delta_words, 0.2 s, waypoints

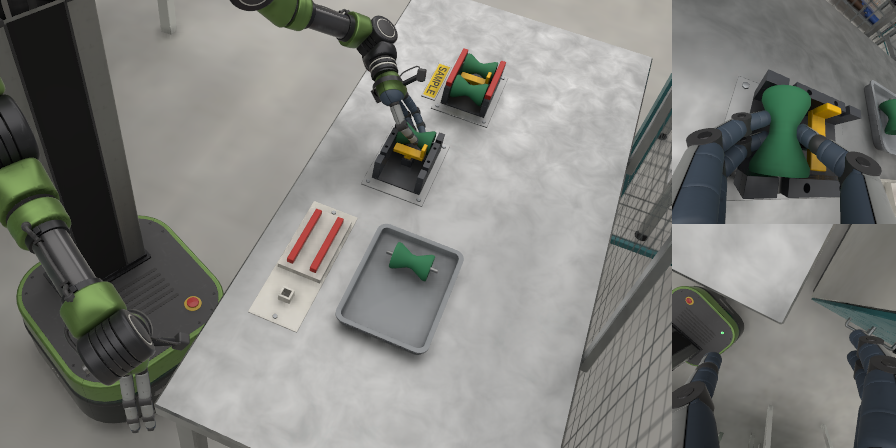R -214 1078 522, 3 100 -2, 17 -3 -99, 126, tips 0 -75 146, 12 74 147, -12 74 147. L 271 1124 1150, 53 66 -52, -32 -42 -85, 23, tips 0 19 144, 12 -21 146, -12 -21 146. Base. Camera 1173, 7 78 62, 100 -9 0

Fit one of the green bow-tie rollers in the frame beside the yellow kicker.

R right 0 tipaway 0 L down 1 tipaway 0 close 14t500499500i500502500m500502500 B500500500
